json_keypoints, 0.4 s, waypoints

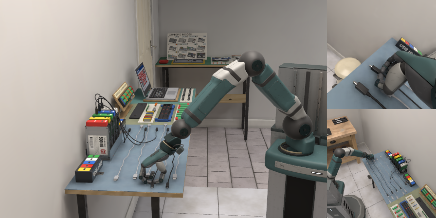R 511 -412 -5, 16 10 -98, 52 -86 0, 0, tips 18 35 105, 19 55 107, 6 44 74. Base. Camera 1588 312 681, -81 -50 -29, -52 85 -2
{"arm": {"points": [491.3, -424.0, 112.4, 505.7, -403.4, -5.3, 516.0, -420.5, -5.4], "thumb": [18.2, 35.4, 105.4], "index": [19.0, 55.1, 107.0], "middle": [6.4, 44.0, 73.7]}, "base": [0.0, 0.0, 0.000]}

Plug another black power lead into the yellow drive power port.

{"arm": {"points": [491.7, -423.1, 111.2, 505.7, -402.7, -6.7, 516.0, -419.8, -6.7], "thumb": [18.2, 39.6, 104.1], "index": [20.1, 51.2, 105.0], "middle": [6.4, 44.1, 69.6]}, "base": [0.0, 0.0, 0.001]}
